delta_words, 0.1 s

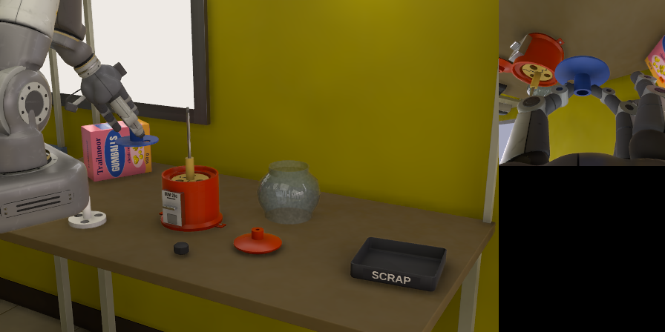R -287 380 1599, 48 84 26, -42 -4 91, 26, tips 0 -25 175, 30 94 176, 0 24 177, -30 101 174. Camera 591, 0 29 96, 100 1 0

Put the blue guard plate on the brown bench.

R left 20 down 50 away 10 ccw 1 close 15t500516494i500500500m500475491r500506495
